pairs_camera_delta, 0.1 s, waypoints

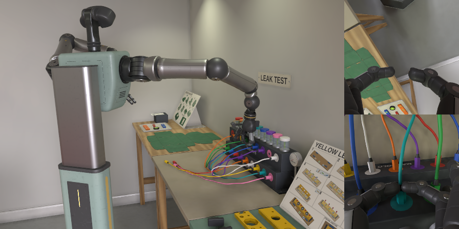R 383 159 1636, -6 94 33, -27 -33 91, 1, tips 0 -11 129, 23 78 145, 0 7 131, -23 78 145. L -336 -64 1960, 4 98 20, -96 -1 26, 20, tips 0 20 129, 23 -103 129, 0 -18 131, -23 -102 129. Base. Camera 628, -4 -98 -20

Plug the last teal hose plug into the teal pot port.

R: position x=+19 y=-8 z=+8 rotation rx=+0.6 ry=+0.0 rz=-0.9 grip=-1 thumb thumb_x=+0 thumb_y=+13 thumb_z=-9 index index_x=+0 index_y=+0 index_z=+0 middle middle_x=+0 middle_y=-20 middle_z=-15 ring ring_x=+0 ring_y=+0 ring_z=+0 | L: position x=+3 y=+0 z=+1 rotation rx=-0.1 ry=+0.0 rz=+0.2 grip=+1 thumb thumb_x=+0 thumb_y=+0 thumb_z=+0 index index_x=+0 index_y=+0 index_z=+0 middle middle_x=+0 middle_y=-1 middle_z=+0 ring ring_x=+0 ring_y=+0 ring_z=+0 | base forward=+1 left=-1 turn_left=+0.1
